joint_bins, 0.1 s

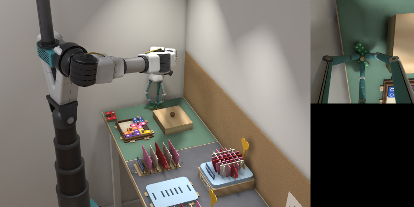R joints 79 2 -107 50 -88 69 9, 590 94 37, 0 0 -100, -76 -65 0, 17, tips 0 -15 199, 12 7 199, -13 8 199. Torso joints 472. Base. Camera -688 -1647 1375, 50 69 -53, 81 -59 0

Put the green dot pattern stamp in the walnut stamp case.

128 128 128 128 128 128 128 15 128 128 128 128 128 128 128 128 128 128 128 128 128
